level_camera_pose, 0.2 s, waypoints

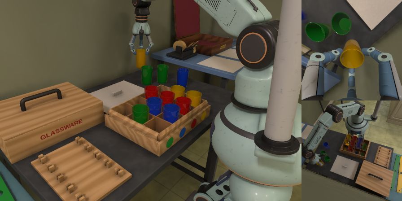R -42 330 1191, 0 100 0, -89 0 47, 50, tips 0 -33 146, 30 18 146, -28 16 146. Base. Camera 482, 1 46 89, 100 -3 0
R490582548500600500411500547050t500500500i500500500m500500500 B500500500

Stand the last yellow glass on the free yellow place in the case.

R490575546500600500412500547036t500518494i477486490m521488491
